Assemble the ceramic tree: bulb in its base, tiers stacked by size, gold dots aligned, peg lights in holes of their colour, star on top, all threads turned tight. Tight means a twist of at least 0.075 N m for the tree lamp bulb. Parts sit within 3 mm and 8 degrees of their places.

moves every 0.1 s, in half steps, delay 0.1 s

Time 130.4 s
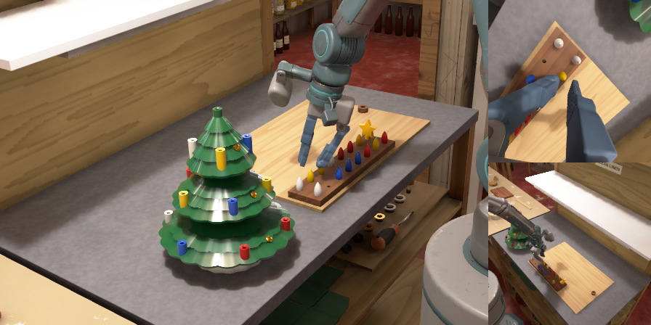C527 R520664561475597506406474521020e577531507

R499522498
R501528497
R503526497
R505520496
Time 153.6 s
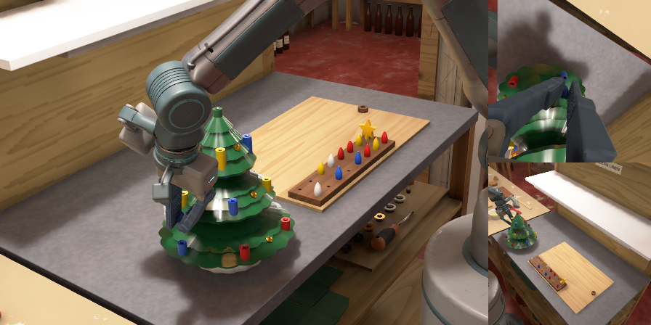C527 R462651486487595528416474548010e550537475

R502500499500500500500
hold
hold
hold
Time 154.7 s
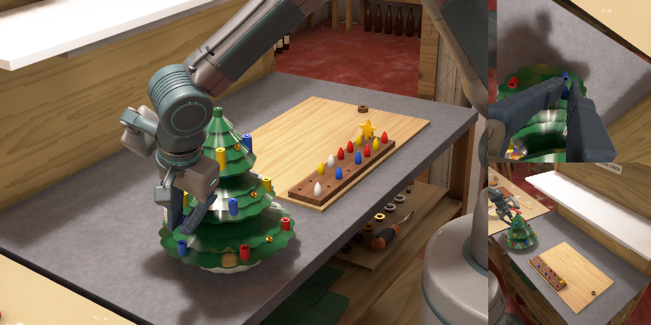C527 R462651486487595528416475548010e550537475

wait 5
R496504501
R491514505
R493520504
R498520501
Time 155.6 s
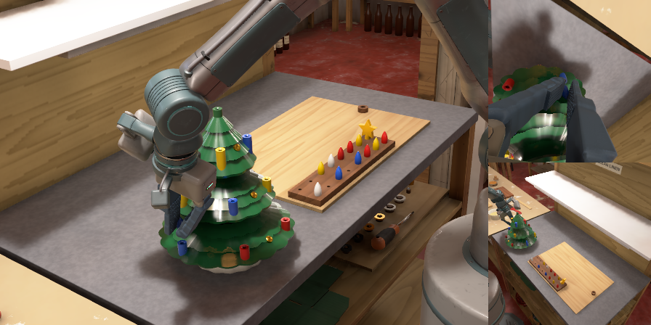C527 R460654487488595528416475548010e548539475

R504518499
R504516499
hold
R502500499
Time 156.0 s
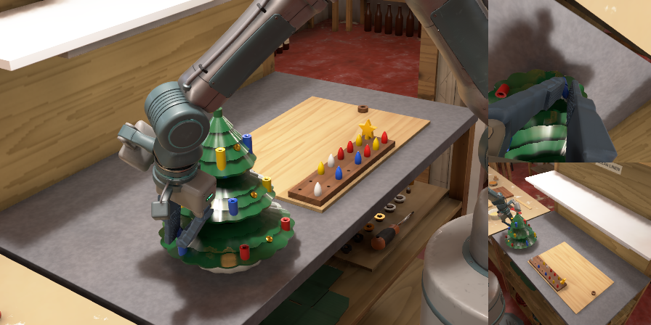C527 R460658487487595528416475548010e546540475

hold
hold
R502496499500500500510
hold
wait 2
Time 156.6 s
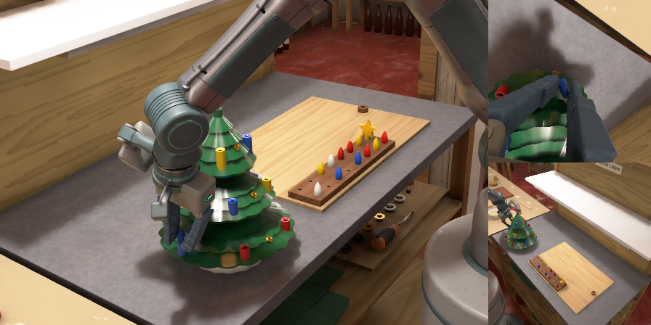C527 R460658487487595528416475548020e546540475

R503492501
R503482501
R503462501
R503442501
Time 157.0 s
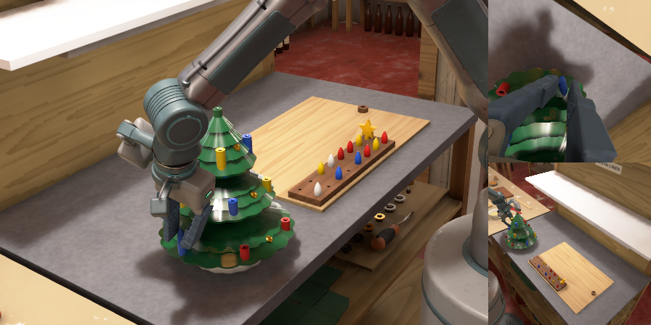C527 R460656487487595528416475548020e546540475

R513420500
R528398502500496500500
R547388504503490501500
R565392507503488501500
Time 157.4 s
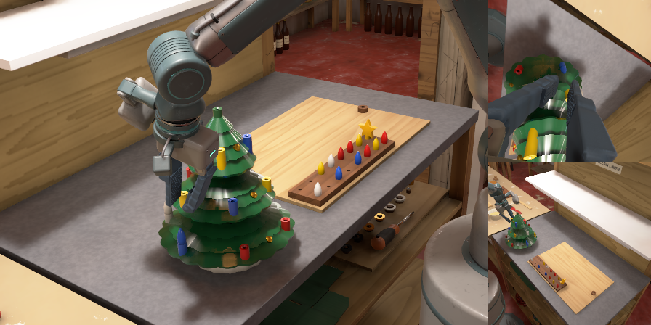C527 R466634487486595528414474545020e561532476

R578406513502486499500
R587422523502484499500
R595448542501484497500
R599474561499486498500
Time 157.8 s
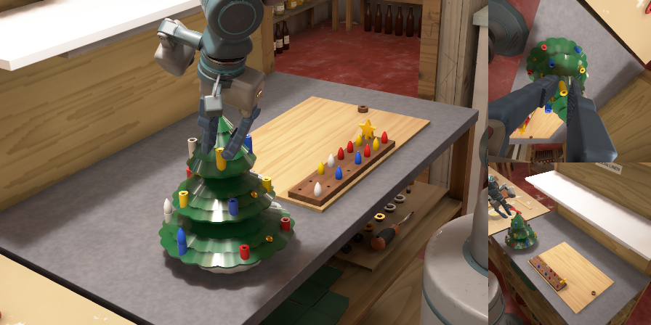C527 R481618491482594527410473535020e580526478

R595498577499486498500
R590516585499486496500
R584532587499488496500
R581540590499490498500
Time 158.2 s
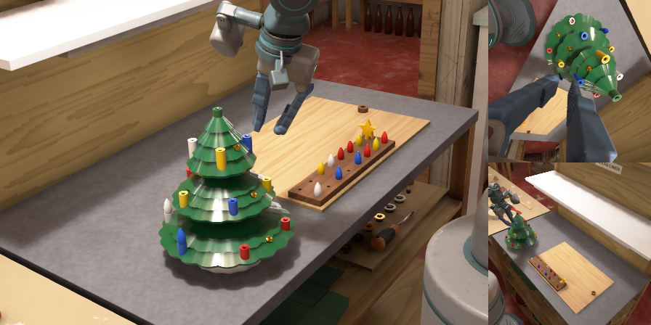C527 R501619508480595524407474525020e600524479

R577544591501492497500
R575546592501492497500
R573548592501490497500
R571550593501490497500
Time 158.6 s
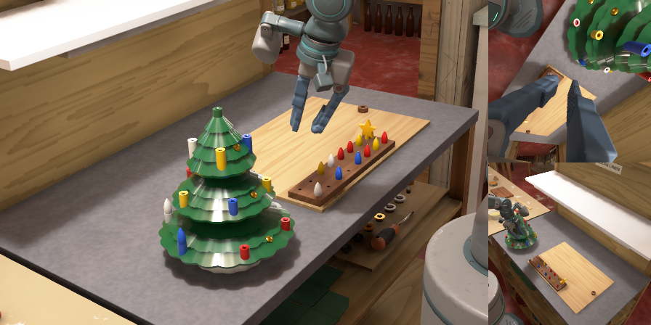C527 R519630530479595521405475518020e606525476

R569552594501492497500
R567552594501492497500
R567554594502492499500
R565554595502492499500
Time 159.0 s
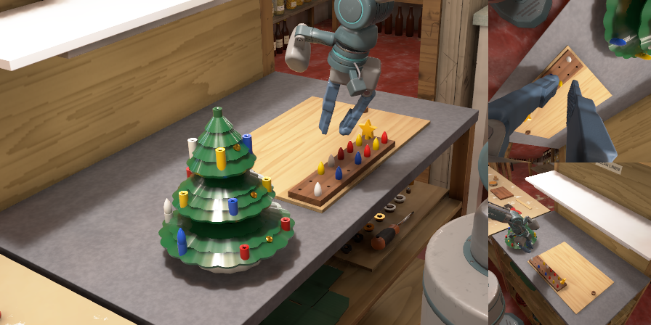C527 R531640548478596519404475511020e601524479

R563556593504492499500
R561558594504492499500
R560556590504492499500
R555554583502492499500
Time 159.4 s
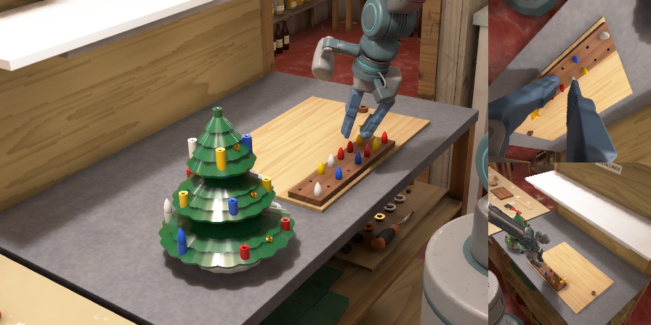C527 R544653569475595518403474505020e593526493

R546546565502494499500
R533534546
R519520526504498499500
R507510510
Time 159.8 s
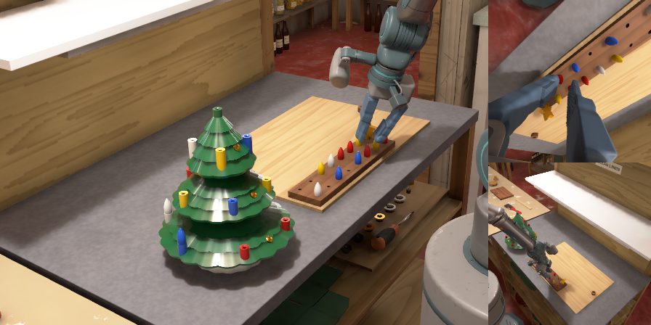C527 R553662582474595517404474501020e590529509

R503504501
hold
hold
hold
hold
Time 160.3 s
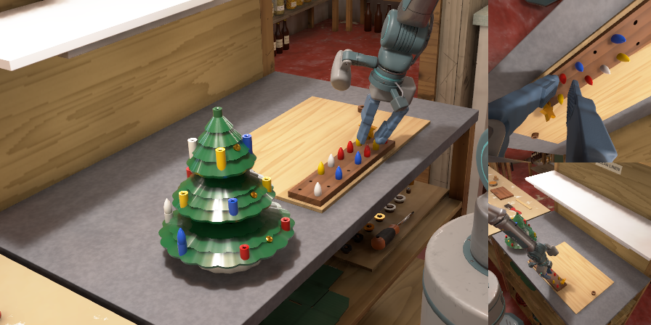C527 R553663583475595518403474500020e590530511

hold
R499498496
hold
R499498496
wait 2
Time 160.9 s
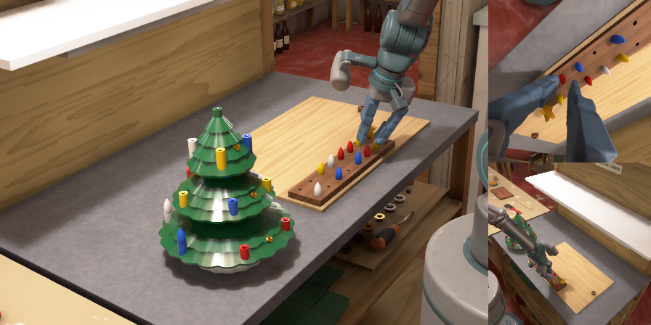C527 R553663583475595518403474500020e590530511

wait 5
R499504498
R497514499
R497524499
R499528498
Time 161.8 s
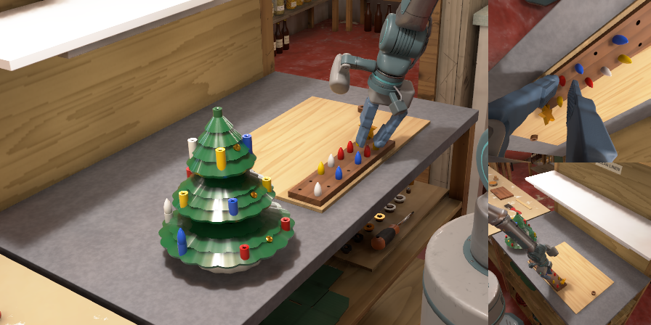C527 R553665583475595518403474500020e589530512

R502526499
R504520499499500498500
R503510497
R501502497500500500488
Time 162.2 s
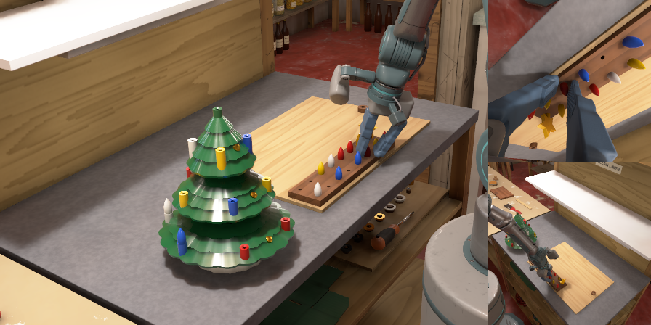C527 R553671583475595518403475500020e587533518

R501498497
hold
hold
R501496497
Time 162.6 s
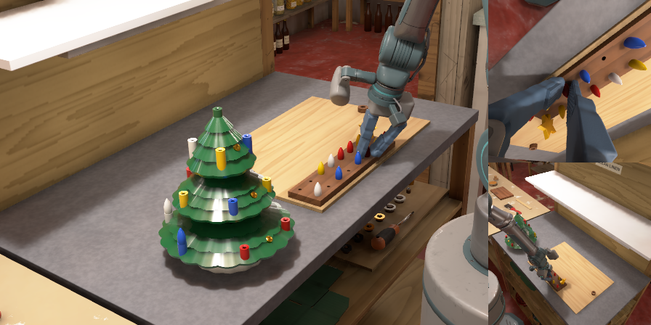C527 R553671583475595518403475500011e587533518

R501488497
R501476497500500500497
R498464492500498500500
R491456484500492500500
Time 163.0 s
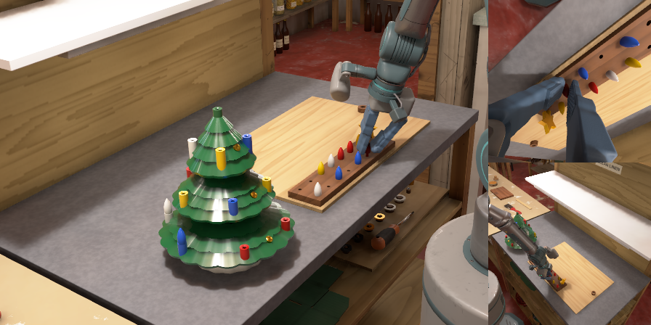C527 R553668583475595518403475500011e588532516

R480450464500482500500
R467448443500472500500
R456450421500462500500
R448454407500454500500
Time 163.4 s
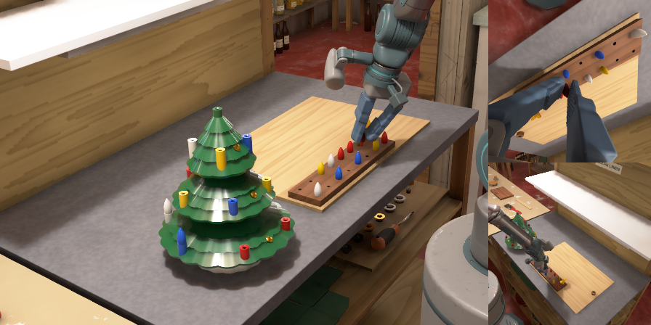C527 R546656571472595513405475480011e591527501

R446460400498450501500
R445462398498450501500
R444466396498450501500
R444468396497450503500
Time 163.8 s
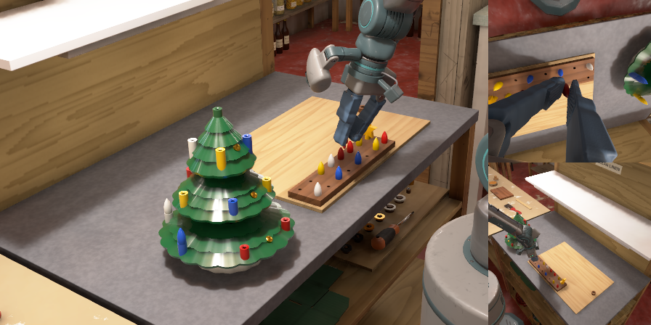C527 R534648549470595503419476447011e595525487

R444472396496452501500
R444476394496452501500
R443484392496450501500
R443494392496450501500
